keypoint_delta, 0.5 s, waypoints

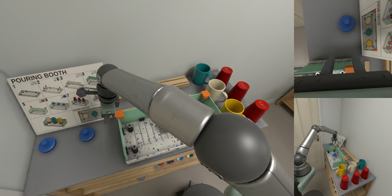R -182 518 313, -27 96 -8, -27 0 96, 42. Base. Camera 682, -1 78 62, 100 1 0

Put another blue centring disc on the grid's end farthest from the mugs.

R410555498469489492469489492 B500500500
